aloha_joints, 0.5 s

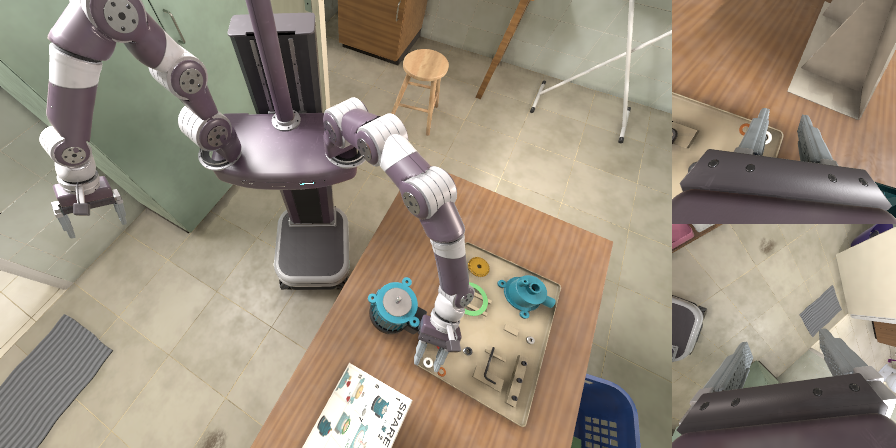R joints 43 -3 9 128 1 20 99, 324 -430 353, 31 -29 -90, 54 -73 42, 94. L joints 32 64 15 66 87 34 53, 623 396 107, 67 -24 -70, -33 -95 1, 42. Torso joints 744. Base. Camera 656 179 1004, -45 -3 -89, 0 100 -3
[0.560, 1.126, 0.267, 1.151, 1.518, 0.590, 0.918, 0.44, 0.747, -0.050, 0.159, 2.237, 0.011, 0.354, 1.726, 1.00, 0.744, 0.000, 0.000, 0.000]

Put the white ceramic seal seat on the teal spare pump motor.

[0.575, 1.195, 0.253, 1.092, 1.506, 0.597, 0.921, 0.44, 0.745, -0.050, 0.159, 2.237, 0.007, 0.353, 1.731, 1.00, 0.744, 0.000, 0.000, 0.000]
